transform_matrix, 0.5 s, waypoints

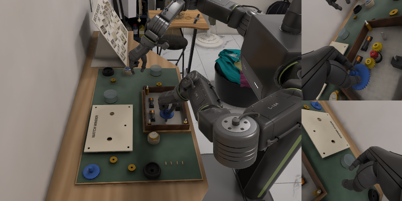R 542 -146 964, -1 0 -100, 92 38 -1, 14, tips 13 21 105, 12 58 106, 5 36 62, -8 34 55, -18 33 49. L 432 26 895, 1 0 -100, -87 50 0, 4, tips 15 -27 105, 14 -49 106, 6 -37 54, -8 -35 48, -18 -34 44. Base. Camera 552 684 1539, -6 -74 -67, -100 6 3
right matrix: -0.380 0.925 -0.010 0.542 0.925 0.380 -0.001 -0.146 0.003 -0.010 -1.000 0.964; gripper: 0.014; thumb: 0.013 0.021 0.105; index: 0.012 0.058 0.106; middle: 0.005 0.036 0.062; ring: -0.008 0.034 0.055; little: -0.018 0.033 0.049
left matrix: -0.498 -0.867 0.006 0.432 -0.867 0.498 0.003 0.026 -0.005 -0.003 -1.000 0.895; gripper: 0.004; thumb: 0.015 -0.027 0.105; index: 0.014 -0.049 0.106; middle: 0.006 -0.037 0.054; ring: -0.008 -0.035 0.048; little: -0.018 -0.034 0.044
base: 0.000 0.000 0.000

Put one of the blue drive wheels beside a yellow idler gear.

right matrix: -0.336 0.942 -0.001 0.590 0.942 0.336 -0.005 -0.181 -0.005 -0.003 -1.000 0.951; thumb: 0.013 0.020 0.105; ring: -0.009 0.034 0.056; little: -0.018 0.033 0.050
left matrix: -0.499 -0.867 0.006 0.432 -0.867 0.499 0.003 0.026 -0.005 -0.004 -1.000 0.894; gripper: 0.000; thumb: 0.015 -0.036 0.102; index: 0.014 -0.040 0.104; ring: -0.009 -0.035 0.049
